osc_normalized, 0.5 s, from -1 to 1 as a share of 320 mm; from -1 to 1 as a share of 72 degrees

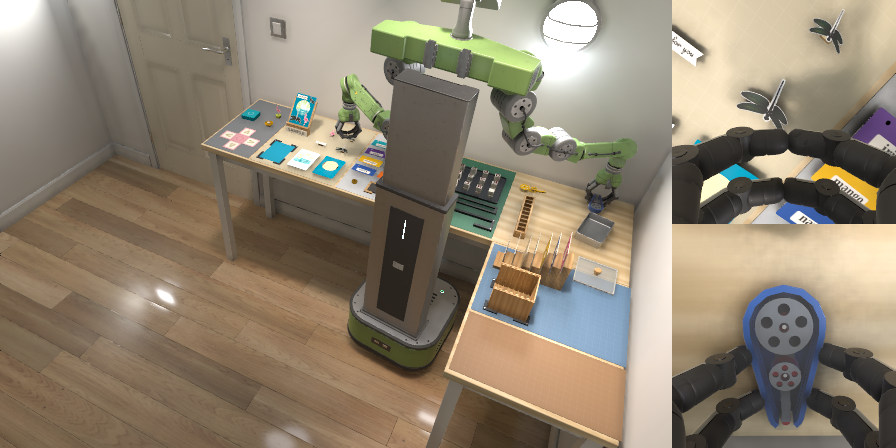R 471 -575 26, 0 0 -100, -14 99 0, 44, tips 18 -29 146, 18 31 146, -18 23 146, -18 -22 146. L 186 475 90, 0 0 -100, 69 -73 0, 0, tips 18 8 131, 18 -4 130, -18 -6 130, -18 7 130. Base. Camera -1463 -482 1301, 63 38 -68, 54 -84 3

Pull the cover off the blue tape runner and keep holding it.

[0.000, 0.000, 0.000, 0.000, 0.000, 0.000, 0.28, 0.000, -0.104, 0.044, 0.000, 0.149, 0.071, 0.000, 0.143, 0.083, 0.000, -0.140, 0.083, 0.000, 0.000, 0.000, 0.000, 0.000, 0.000, 0.99, 0.000, 0.000, 0.000, 0.000, 0.000, 0.000, 0.000, -0.005, 0.000, 0.000, 0.000, 0.000, 0.000, 0.000, 0.000]
